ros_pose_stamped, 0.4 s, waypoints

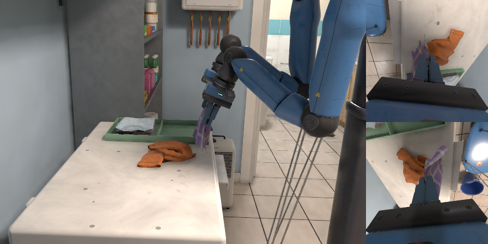R 392 -133 183, 34 10 -94, -94 -4 -34, 5. L 390 -26 156, 35 -8 -93, 94 3 34, 7. Base. Camera 424 1150 502, 4 -96 -29, -100 -5 2
right_pose: {position: {x: 0.3924, y: -0.1329, z: 0.1833}, orientation: {x: -0.716, y: 0.675, z: -0.091, w: 0.153}}
right_gripper: {position: 0.0050}
left_pose: {position: {x: 0.3904, y: -0.0260, z: 0.1560}, orientation: {x: 0.689, y: 0.702, z: 0.093, w: 0.155}}
left_gripper: {position: 0.0071}
base: {forward: 0.0000, left: 0.0000, turn_left: 0.000}

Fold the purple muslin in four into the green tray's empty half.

right_pose: {position: {x: 0.3889, y: -0.1848, z: 0.1829}, orientation: {x: -0.707, y: 0.685, z: -0.095, w: 0.150}}
right_gripper: {position: 0.0067}
left_pose: {position: {x: 0.3894, y: -0.0764, z: 0.1562}, orientation: {x: 0.697, y: 0.694, z: 0.087, w: 0.158}}
left_gripper: {position: 0.0066}
base: {forward: 0.0001, left: -0.0001, turn_left: 0.000}
